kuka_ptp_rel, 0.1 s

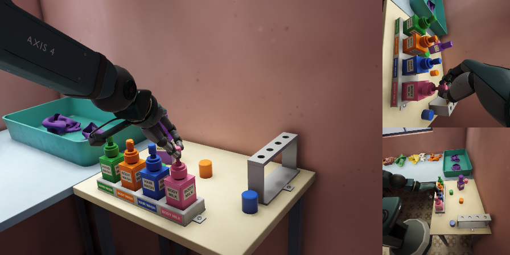R joints -11 -10 132 7 -37, 509 82 959, 38 -29 -88, 76 65 11, 10, tips 14 33 124, 24 57 126, 6 59 125. Torso joints 469. Base. Camera 7 -395 1269, 71 61 -35, 63 -78 -7

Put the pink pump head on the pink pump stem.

PTP_REL {A1 -0.01, A2 0.05, A3 0.35, A4 -0.67, A5 -0.04}
GRIP(0.0)
